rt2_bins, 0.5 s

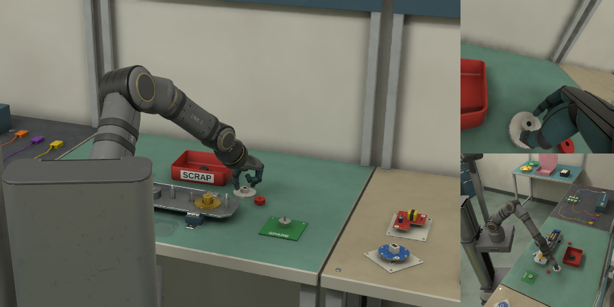R 545 -294 877, 33 12 -94, 35 -94 0, 18, tips 13 18 105, 13 60 105, 5 36 62. Base. Camera -1179 -163 1664, 92 -5 -38, -5 -100 0

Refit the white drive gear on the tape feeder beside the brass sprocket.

0 129 129 126 128 128 128 236 128 133 127 128 122 128 128 128 128 128 128 128
